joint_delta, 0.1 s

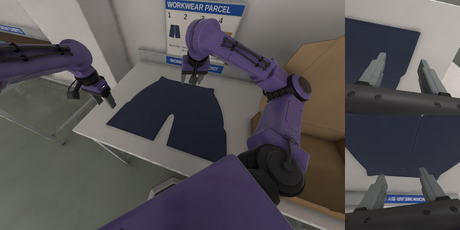R joints 95 67 112 120 -42 -139 128, 466 -293 214, 31 -15 -94, 44 90 0, 62. L joints 144 -7 19 78 16 -79 -2, 557 87 152, 0 0 -100, 72 70 0, 62. Torso joints 636. Base. Head -26 54. Camera 116 -32 542, 52 -25 -81, -44 -90 0

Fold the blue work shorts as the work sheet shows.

R486487501484474510489500 L497500499501498505498500 B500500500
